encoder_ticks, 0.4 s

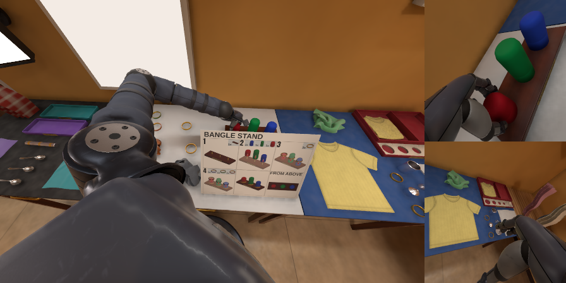R joints 64 64 -29 114 -111 99 -146, 501 -347 1182, 0 0 -100, 100 0 0, 96, tips 15 -12 123, 21 106 124, 4 106 125, -13 107 122, -28 104 102. L joints 68 61 -98 100 34 -46 73, 554 326 834, 1 0 -100, -99 -11 -1, 41, tips 14 -17 124, 24 -75 125, 5 -72 124, -10 -43 56, -22 -42 51. Torso joints 733. Base. Head 45 55. Camera 98 50 1434, 41 41 -82, 71 -71 0
2777,2782,1717,3343,789,3178,390,96,15,-12,123,21,106,124,4,106,125,-13,107,122,-28,104,102,2816,2745,933,3180,2432,1526,2877,41,14,-17,124,24,-75,125,5,-72,124,-10,-43,56,-22,-42,51,733,0,0,2048,2559,2674

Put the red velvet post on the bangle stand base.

2779,2781,1716,3342,789,3179,390,96,15,-12,123,21,106,124,4,106,125,-13,107,122,-28,104,102,2814,2745,933,3183,2434,1522,2874,46,14,-13,124,24,-78,125,5,-75,125,-10,-43,56,-21,-42,51,733,0,0,2048,2557,2674
